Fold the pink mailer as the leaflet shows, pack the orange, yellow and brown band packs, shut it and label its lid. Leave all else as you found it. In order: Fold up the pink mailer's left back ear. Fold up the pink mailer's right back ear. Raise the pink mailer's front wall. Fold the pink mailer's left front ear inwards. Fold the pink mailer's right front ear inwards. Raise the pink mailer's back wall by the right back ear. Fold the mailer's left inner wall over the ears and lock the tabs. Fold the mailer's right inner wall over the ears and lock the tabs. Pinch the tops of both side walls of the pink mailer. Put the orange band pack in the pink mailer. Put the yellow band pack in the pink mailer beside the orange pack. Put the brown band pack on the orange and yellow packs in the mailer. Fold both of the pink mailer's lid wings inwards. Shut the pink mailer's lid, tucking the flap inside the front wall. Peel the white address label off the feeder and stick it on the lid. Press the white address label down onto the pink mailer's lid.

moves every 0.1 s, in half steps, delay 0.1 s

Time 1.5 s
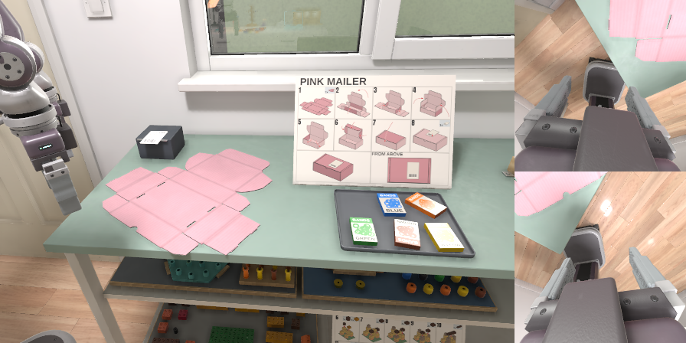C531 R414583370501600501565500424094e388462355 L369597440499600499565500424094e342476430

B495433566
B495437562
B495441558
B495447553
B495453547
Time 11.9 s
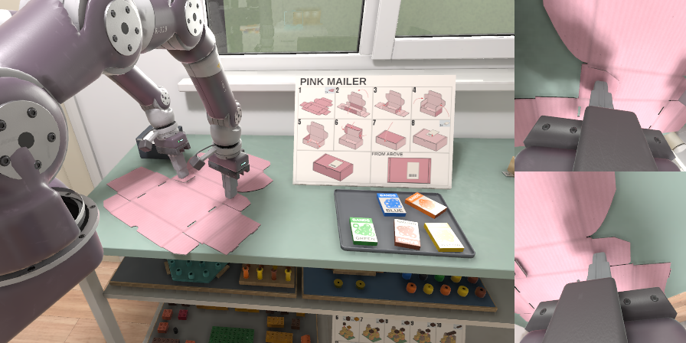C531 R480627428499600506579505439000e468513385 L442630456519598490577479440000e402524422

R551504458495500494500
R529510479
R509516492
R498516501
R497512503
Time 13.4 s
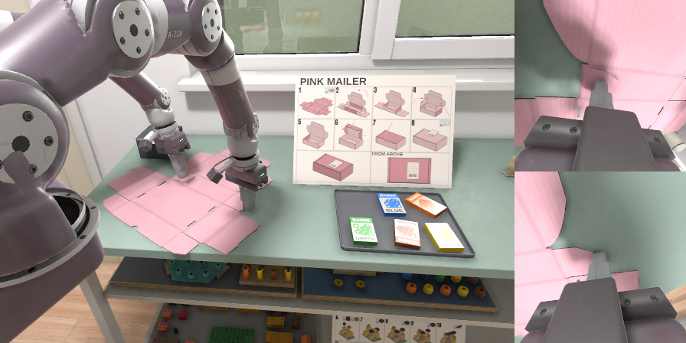C531 R489630420503600503579500439000e473515383 L441630456519598490577479440000e402524422

R491488505
R492480506503500503500
R491474508506500508500
R488472510510500512500 L496518495500500500500
R485472513513500515500
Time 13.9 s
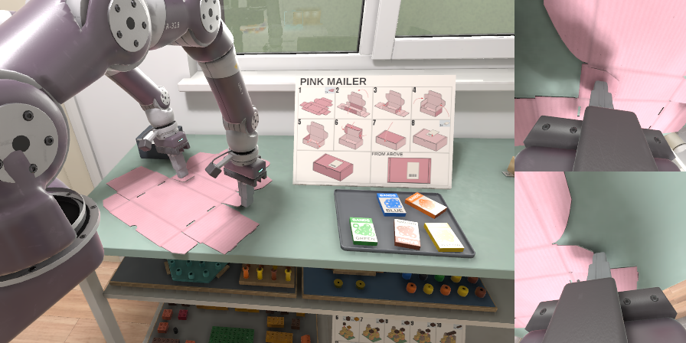C531 R488626421500600505579503439000e473512382 L441630456519598490577479440000e402524422

R480474514514500520500 L498518494
R476474517515500521500
R469478523515500521500
R465484526515500519500
R462492529510500512500
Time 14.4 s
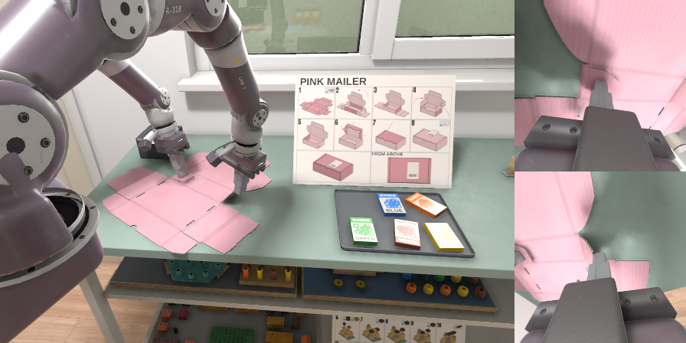C531 R483619425483597517577524441000e476506379 L441630457519598491577479440000e402524422

R464496529506500508500
R462506529501500502500
R462516529496500495500
R463524528494500492500
R469530525494500492500
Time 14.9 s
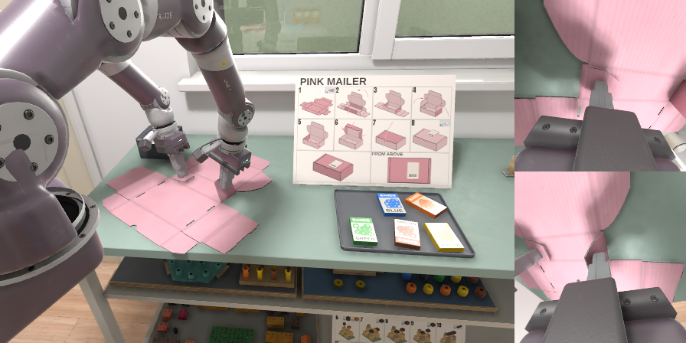C531 R473621433481596519576526441000e471509382 L441630457519598490577479440000e402524422

R477532519495500494500
R485530513496500495500
R492520506
R497510503 L499514493
R500498500502500499500 L498500494501500502500
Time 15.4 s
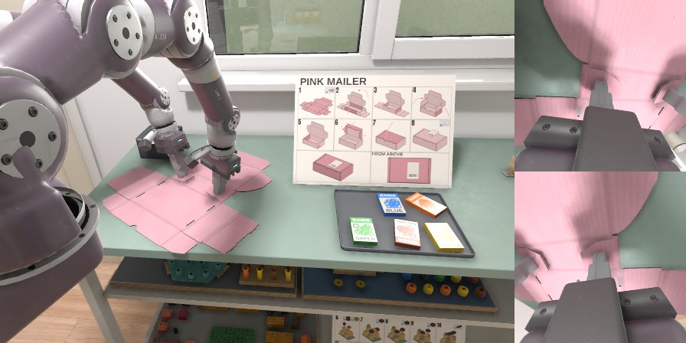C531 R469628436486598515577521440000e465517386 L441630457519598490577479440000e402524422

R500484497500500497500 L496478493
R498456491 L495446491501500502500
R496432485497500497500 L492422491504502502500
R497432484496496495500 L490428490504504502500
R500446487496492495500 L487448490503508503510
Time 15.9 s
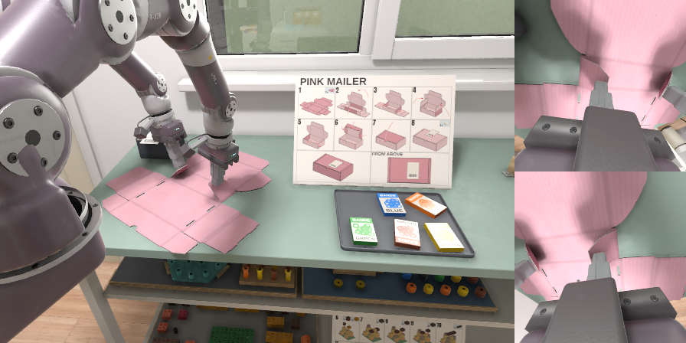C531 R468618435488598514578518440000e464508385 L440618455517598492577482439000e402513420

R501468494498480494500 L477470485504520505508
R502484499498468491500 L466484474505532506511
R502492499498464491500 L453490461505536506500
R500492497498462491500 L445490455508538506507
R499494496497462490500 L440492449508538506500
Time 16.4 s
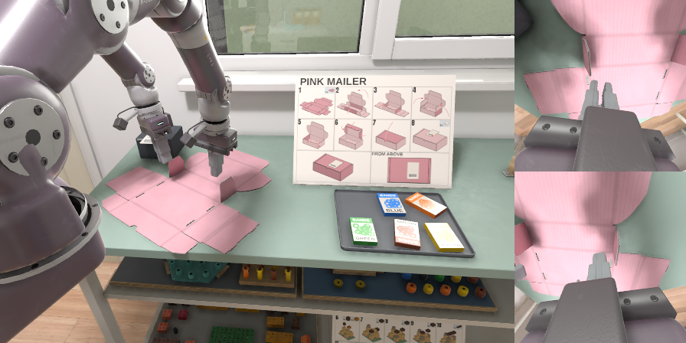C531 R469612434492599510591512460000e462502384 L431612449511599493561488422016e400501417

R499496498498462488510 L442496444505538506500
R500498500498464491507 L447498445505538506500
R498500501498464494512 L454500444505538506495
R494502502498462494500 L463500439504538505500
R488504505498462494509 L468500436504538505493
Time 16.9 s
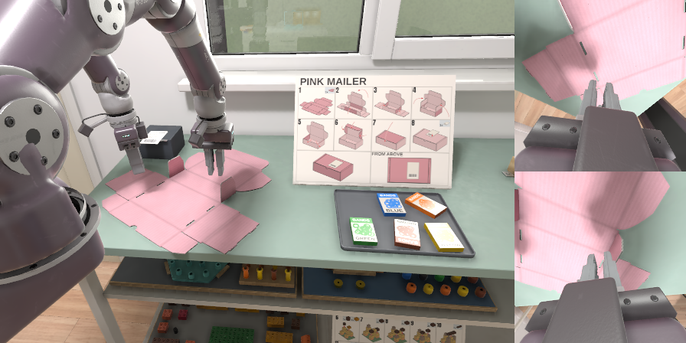C531 R468611434497600506600503494014e460502385 L417612435505600496530495405011e396491412

R484504508496464495500 L470498432504538505500
R483506511497464497510 L473498432503536503500
R482508510497462497500 L479500437503536503500
R482508510497462497512 L486500442503538503494
R485510510497464497500 L492500449503538503500
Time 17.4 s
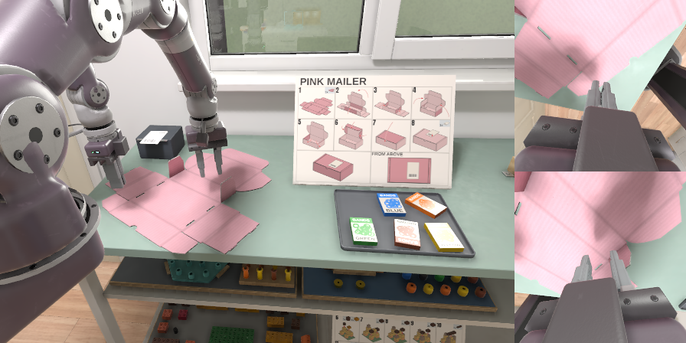C531 R464613437500600502596500529045e456506387 L410612418501600499496499400000e397486405

R485512507497464497515 L496502457503536503500
R487514506499464498500 L498510463501536502500
R487514506500464500515 L501516466500536500500
R487516506500462500500 L503524466500536500500
R488518505500462500515 L507528471500538500500
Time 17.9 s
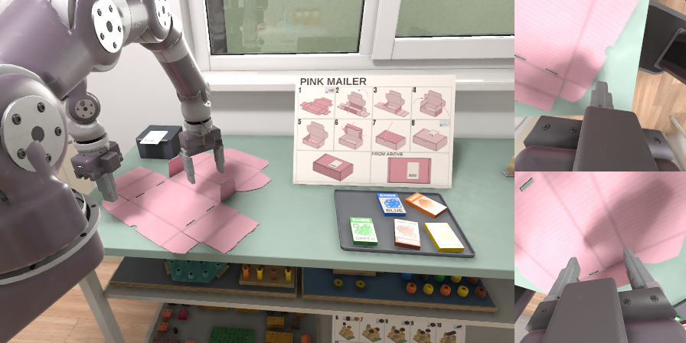C531 R460617439501600500580499560075e453511389 L410614407500600500462500407000e401487400

R491522505498464501500e497512503 L510534474500538500500e515534487
R491522505500466503500e502512506 L512534477500534500500e509536482
R493514501498478501500 L509520485502520499500e505522488
hold
L499500498500502500500
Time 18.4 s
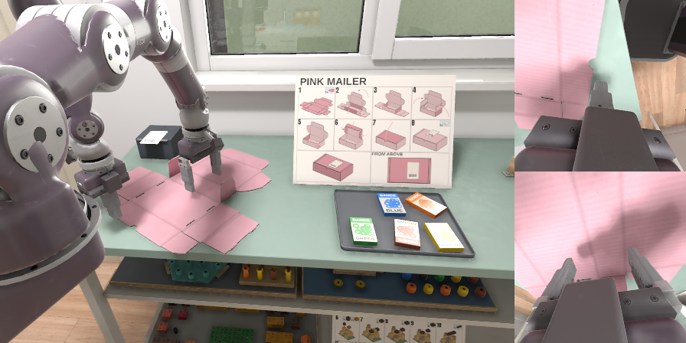C531 R458622441500600499561500579090e452516391 L412622402500600500439500421000e404494396

hold
hold
hold
hold
R493514501 L494512499
R488528502e497518503 L492526499e493528501
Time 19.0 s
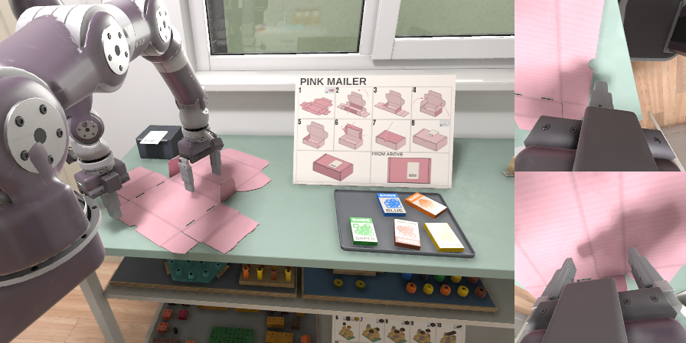C531 R458622441500600499561500579090e452516391 L412622402500600500438500421000e405494397

R490530500 L492530499
R494524499 L494526499
R499522498e498514501 L496524498e493526498
R500520497e501510502 L500520500e493524495
R500518497 L500516500
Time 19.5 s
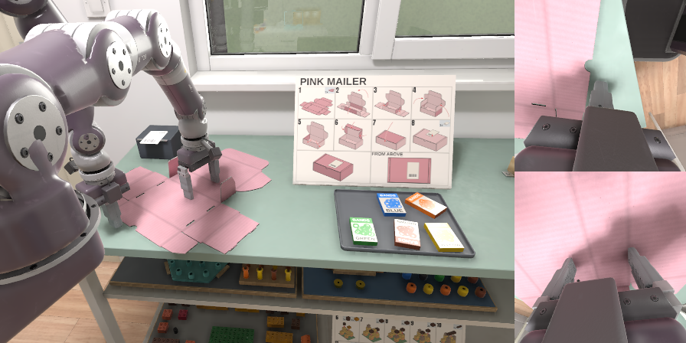C531 R456629441500600500561500579090e451523392 L410629403500600500438500421000e404502397

R499522498e501532494 L501512502
R499524496e497528497 L506506508
R498524494e498522494 L510502512e503502503
R495524491 L514502517
R494524489 L511502517
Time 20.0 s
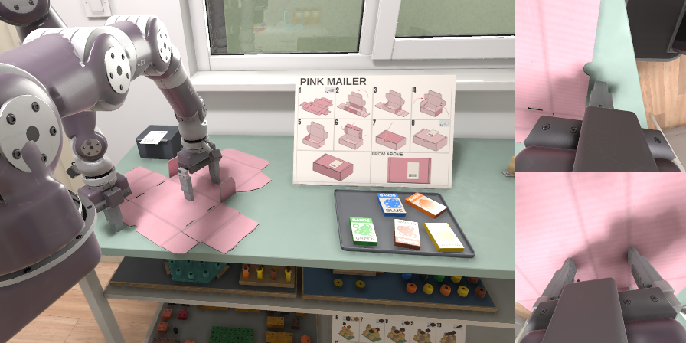C531 R456630441500600501561499579090e451524392 L411631403500600500438500421000e404504398

L510502515
L509500514
L507494512
L507488512
L509478514503498495500
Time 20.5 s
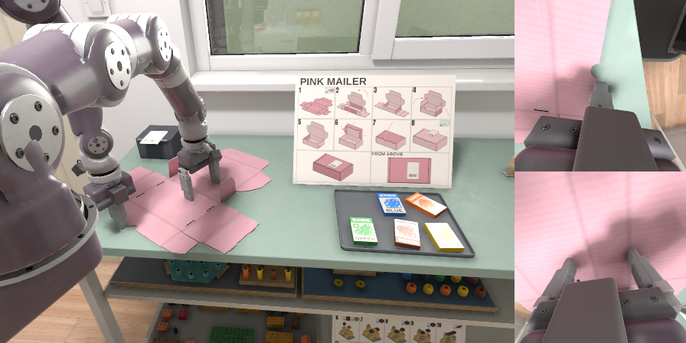C531 R456630441500600501561499579090e451524392 L412631405499600499438499421000e407504401

L510472515508498491500
L514468517513500487500
L515468519516500485500
L520468525519500482500
L524470529521500478500
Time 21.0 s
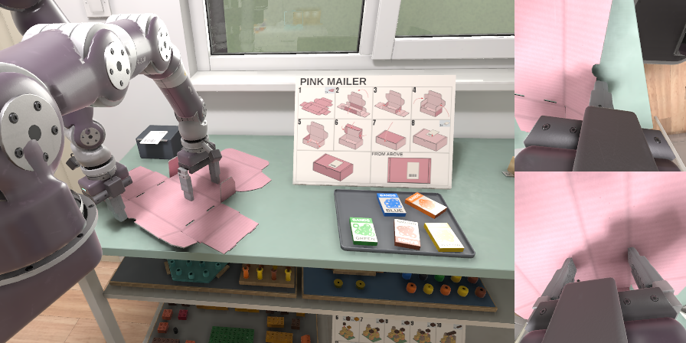C531 R456630441500600501562499579090e451524392 L413625406506600505439508421000e403498398

L528474534521502478500
L531478542518500480500
L535486546514500486500
L535498546
L535506546503498500500
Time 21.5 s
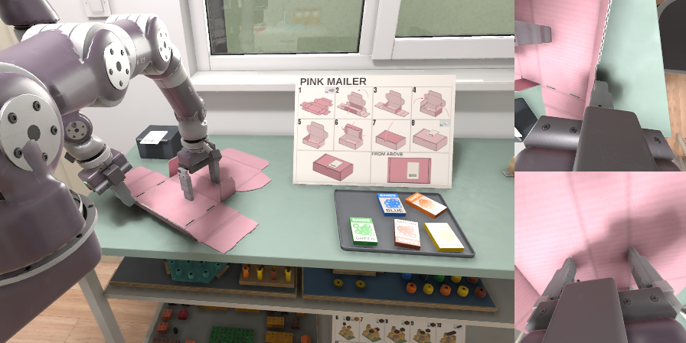C531 R456630441500600501562499579090e451524392 L418619413521596519441528424000e400495397

L536512548498498504500
L531522542495500507500
L524528532494500505500
L514528520495500504500
L507524512495500504500
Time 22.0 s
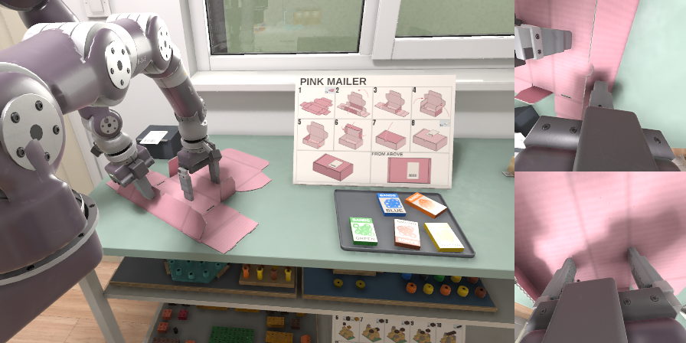C531 R456630441500600501562499579090e451524392 L427623424517597517440524423000e403500402

L504520507
Le473530473
Le472528472
Le472526472
L500508503498500501500
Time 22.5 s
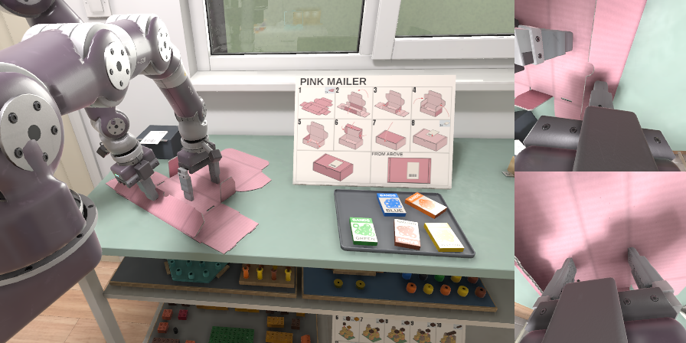C531 R456630441500600501562499579090e451524392 L428625425516598515440521423000e404502403

L498498501497500505500
L497474500495500507500
R493522488 L496450498492500506510
R494510487 L495440497492500506506
R495498484e498492494 L485448491494500508500
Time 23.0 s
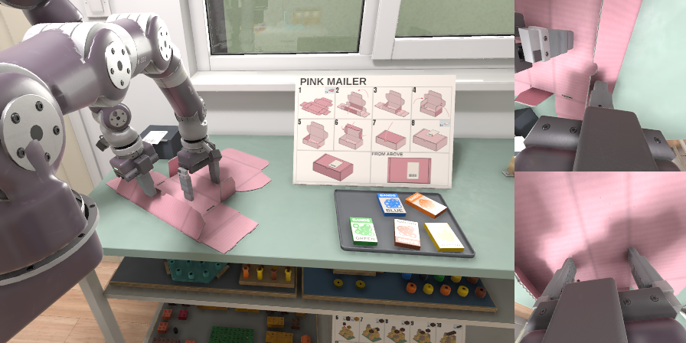C531 R456630441500600501562499579090e451524392 L427620424511599511440516422008e403497402

R496482483 L460460492492500509507
R496470483 L434470495492500509511
R494468479500500500500 L421482498494500508500
R489474470 L416492499495500507500
R484478461 L416498502497500505500
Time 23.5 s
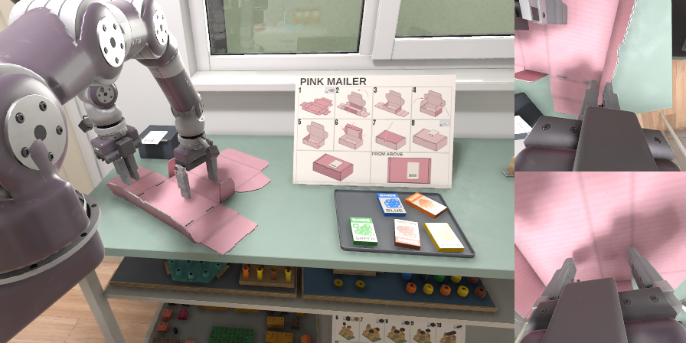C531 R455625438500600500561500579090e451516390 L415611424504600505439506421013e396487402

R478482451 L417502503500500503497
R473486442 L416504504
R473490439 L420506503
R481494458 L447504502
hold
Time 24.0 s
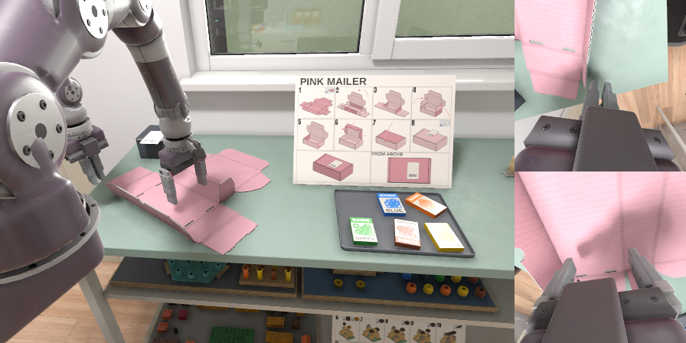C531 R449621425501600500561499579090e447504387 L394611425503600503439504421010e383486407

hold
hold
hold
hold
hold
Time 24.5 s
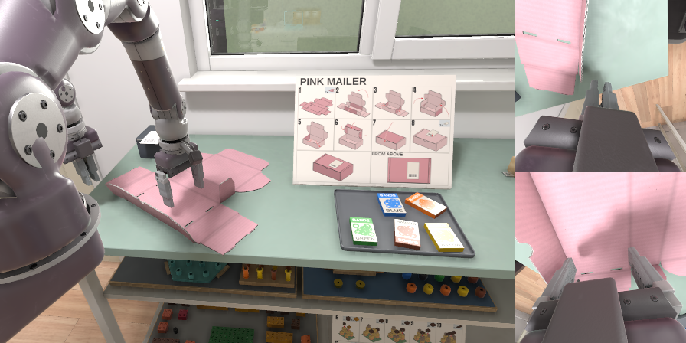C531 R449621423500600500561500579090e447503387 L391611425502600503439504421010e382486407

hold
hold
hold
R498518494 L499518498503500500500
R494536489 L498536501504500499500
R495538491 L499542506506500498500
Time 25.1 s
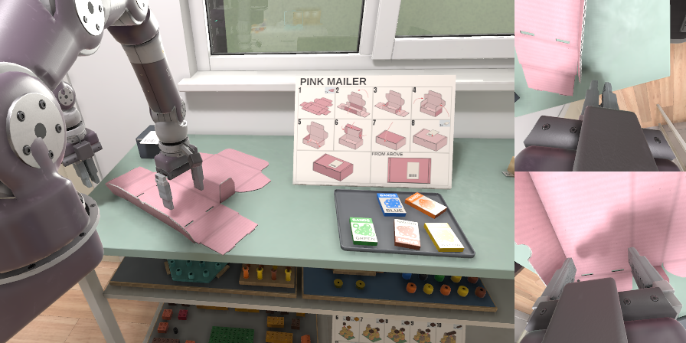C531 R448624422500600500561500579090e447505387 L391614425502600504439505421010e382487408

R499528496 L499538506507500496500
R499522498 L501534504507500496500e507532515
R500520497 L504528507507500496503e508528519
R500516497 L505524509507500496500
R500518497 L509520514506500498506
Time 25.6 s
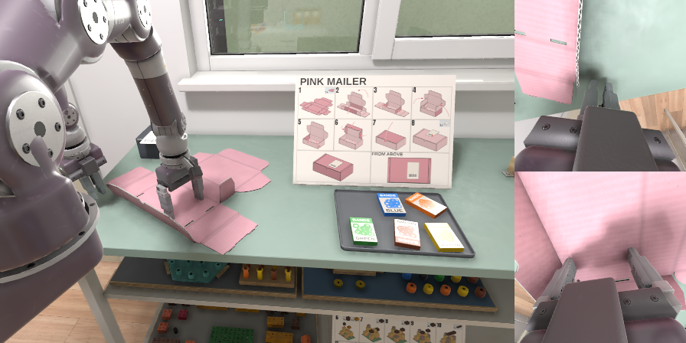C531 R448630422500600500561499579090e446511389 L391624427505599510439511422013e384496412

R500520497 L515516521504500499500
L520514528502500499513
L521510529502500499500
L519506526502500499517
L518502519
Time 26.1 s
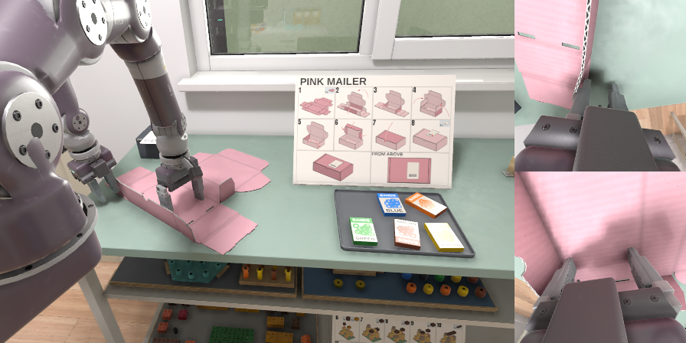C531 R448630422500600501561499579090e446511389 L395628433506599513439514422045e386502415

L519500513500500500513
L524500504497500500500
L530500496496502501503
L533500483494502502500
L535500474494500502492
